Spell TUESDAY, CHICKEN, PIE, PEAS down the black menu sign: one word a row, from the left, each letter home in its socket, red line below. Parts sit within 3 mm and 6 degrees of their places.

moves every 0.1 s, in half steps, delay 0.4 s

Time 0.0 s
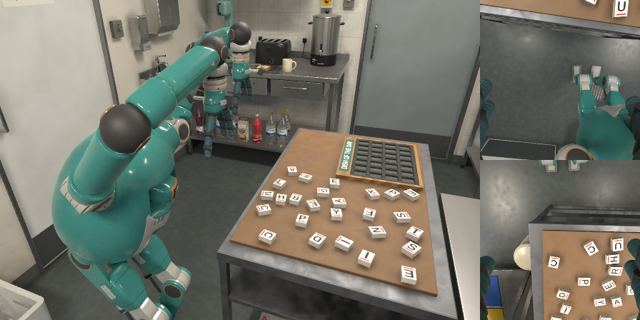C527 R490593459500600499531501595126t500425646i512574647m488574647e451558400 L507594541501600500469500405126t500575645i512426647m488426647e464561597

hold
R498494501e510506498 L498494501
R496478502499500498500e527512496 L496478502499500498500e495482503
R496460502e533506500 L496460500e490462502
R494446501499500498500e529494506 L496448500499500498500e484446499
R494438501499500498500e521484512 L495440503499500498500e477438493
R496448502e508476512 L495448503499500498500e477440493
R498456501499500498500e493468510 L497454499e477440493
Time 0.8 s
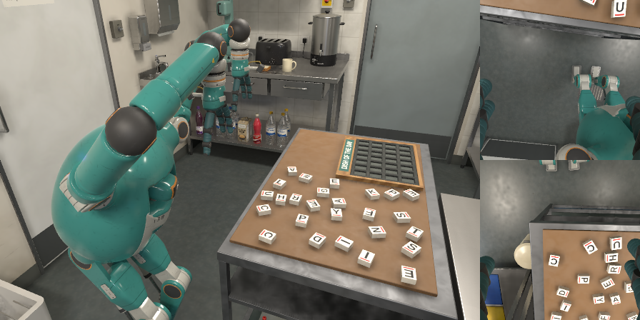C527 R489588459501600499531501595126t500425646i512574647m488574647e455559400 L506589541502600500469500405126t500575645i512426647m488426647e462557597

R500458500e483460510 L499456498e473438490
R500460500500500500500e479458512 L500460500e472438487
R504468498501500502500e477464513 L502468499e474440481
R508482498502500504500e475470512 L508480498501500502500e478444477
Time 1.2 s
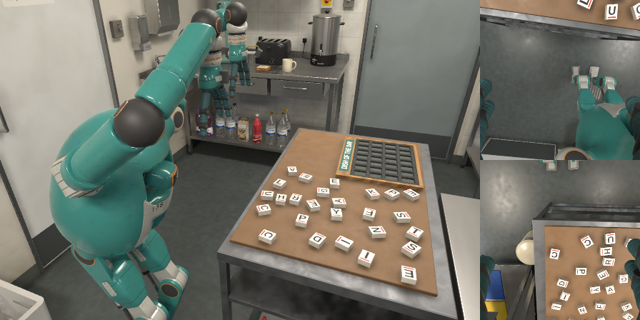C527 R488576460502600499531501595126t500425646i512574647m488574647e457554402 L505577542503600499469500405126t500575645i512426647m488426647e457544595

R514502496502500504500e485486509 L514498496502500504500e492462477
R512510497502500504500 L512508497
hold
hold
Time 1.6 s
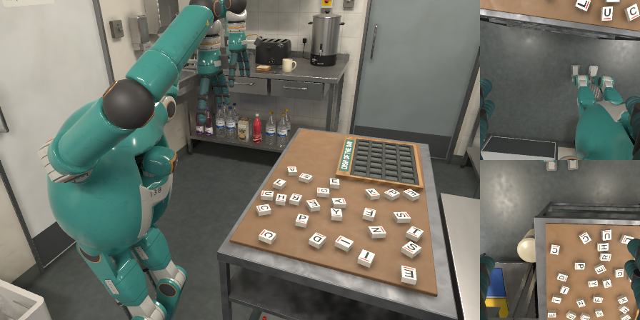C527 R488569459501600499531501595126t500425646i512574647m488574647e452546405 L506569541502600500469500405126t500575645i512426647m488426647e452531591

hold
R494494501499500498500
B500500497
B501501491
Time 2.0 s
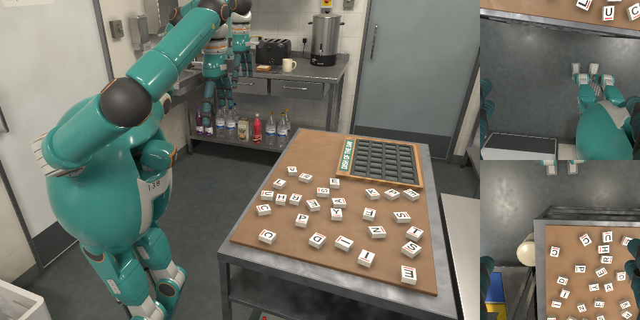C527 R490571459499600500531500595126t500425646i512574647m488574647e452547405 L508571541500600500469501405126t500575645i512426647m488426647e452529590

B502502482
B503502473
B504502466
B505503459
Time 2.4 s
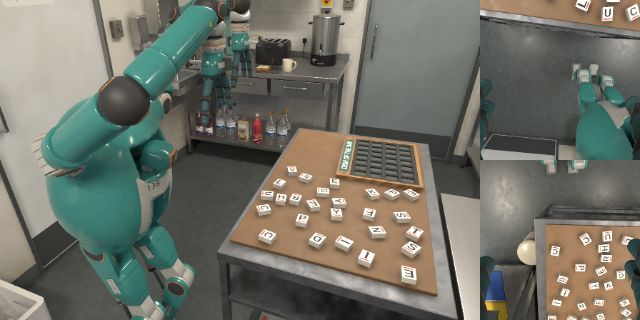C527 R489570458500600500532501595126t500425646i512574647m488574647e450546405 L508571540501600500468501405126t500575645i512426647m488426647e453529589

B506504451
B506504444
B507505439
B508505434
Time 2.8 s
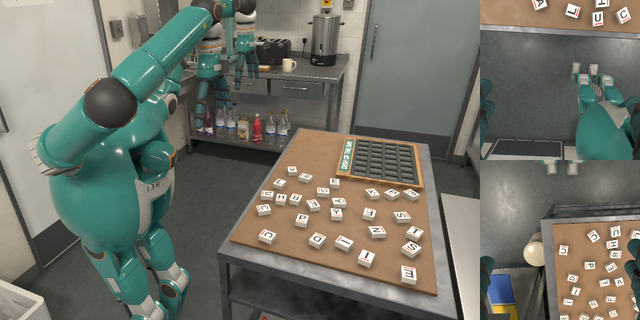C527 R487570450500600500541500591126t500425646i512574647m488574647e443546401 L513571530501600500459501409126t500575645i512426647m488426647e464529585

B508505429
R502500499 B508505425
B509506421
B510506419
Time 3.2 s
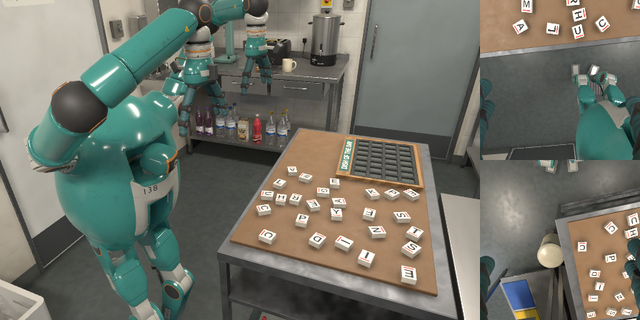C527 R481570438500600500557500582126t500425646i512574647m488574647e429546397 L521571511501600500443501418126t500575645i512426647m488426647e482529573

B510506417
B510506416
B510506415
B510506417
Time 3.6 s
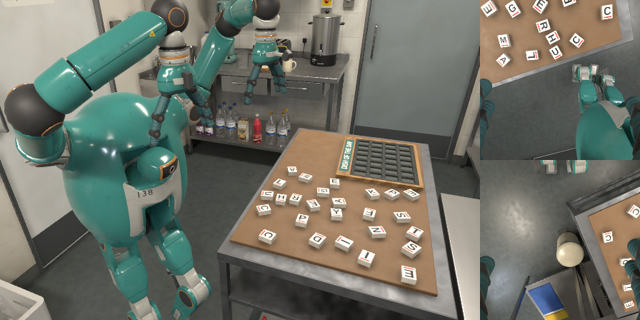C527 R469570423500600500574500567126t500425646i512574647m488574647e409546395 L525571485501600500426501433126t500575645i512426647m488426647e502529554

B509506418
L500500500 B509506420
B509506423
B508505428
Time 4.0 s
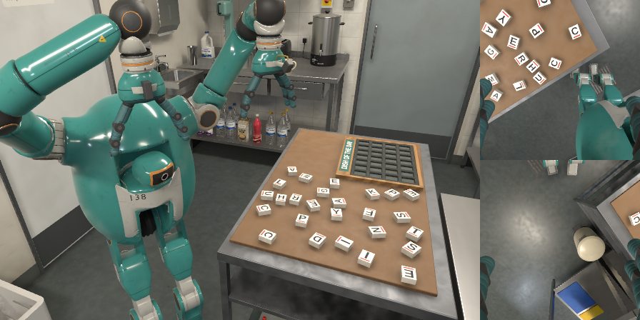C527 R453570410500600500589500546126t500425646i512574647m488574647e388546398 L523571456501600500411501454126t500575645i512426647m488426647e518529529

B508505432
B507505438
B507504444
B506504450
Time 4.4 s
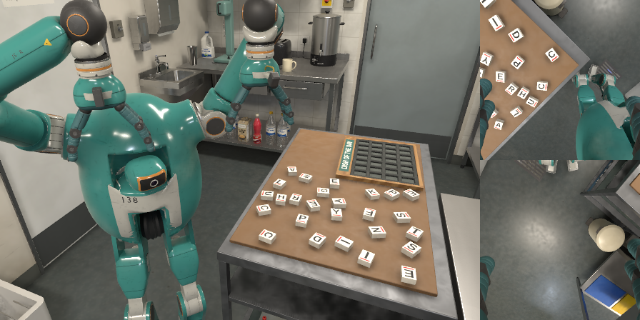C527 R436570402500600500597500525126t500425646i512574647m488574647e370546406 L515571431501600499403501475126t500575645i512426647m488426647e526529504

B505503456
B504503464
B503502472
B502502480
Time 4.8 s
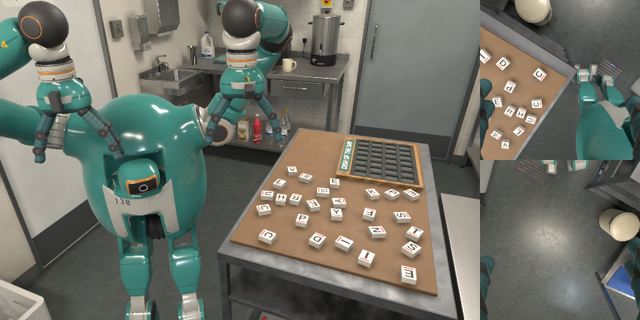C527 R423570399500600500600500508126t500425646i512574647m488574647e358546414 L505571414501600499400501492126t500575645i512426647m488426647e529529483

B501501488
hold
hold
hold
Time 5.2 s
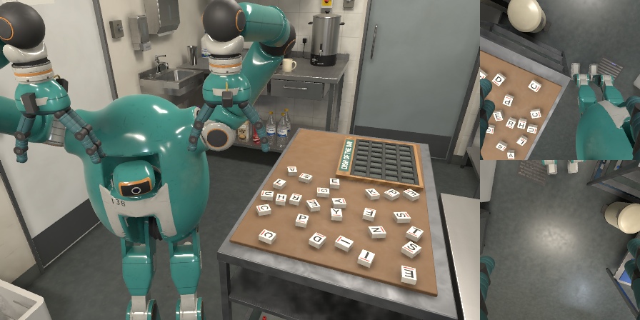C527 R415570398500600500600500499126t500425646i512574647m488574647e353546419 L499571406501600499400501501126t500575645i512426647m488426647e529529473

L505500496500498500500
L517500485497490504500
L543502469495476509500e524518489
L573508453494458511500e539530484
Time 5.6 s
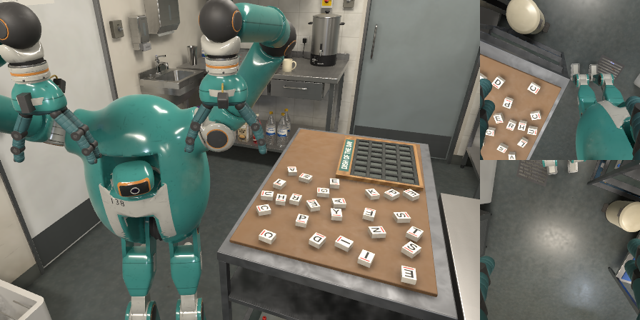C527 R415570398499600500600501498126t500425646i512574647m488574647e352546419 L498571405501600499400501502126t500575645i512426647m488426647e529529472

L607516441494442516500e550542483
L640528437492428517500e557550485
L674548443495414518500e564564486
L707566461499402516500e568574495
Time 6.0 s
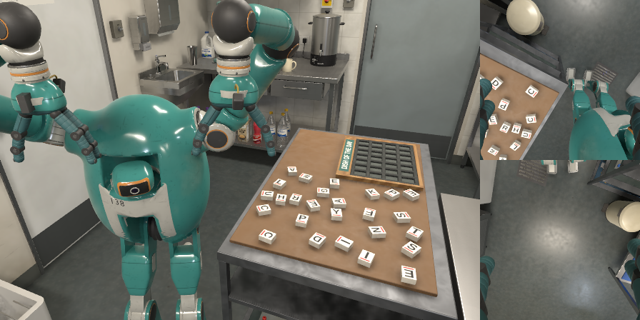C527 R415570398500600500600500498126t500425646i512574647m488574647e352546419 L507571399496600496401495485126t500575645i512426647m488426647e533533470

L731592489503392516500e569580501
L744608527508386512500e565582516
L743624568512386508500e559582523
L727628604517388503500e553580533
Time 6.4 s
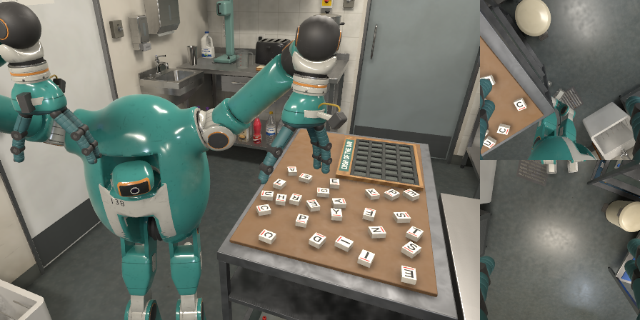C527 R415570398500600500600500498126t500425646i512574647m488574647e352547419 L543581388488598488430483431126t500575645i512426647m488426647e546546467

L700624630520396500500e545574539
L668610642519408498500e534564539
L632590641518422496500e526552537
L595568623517440494500e517540532
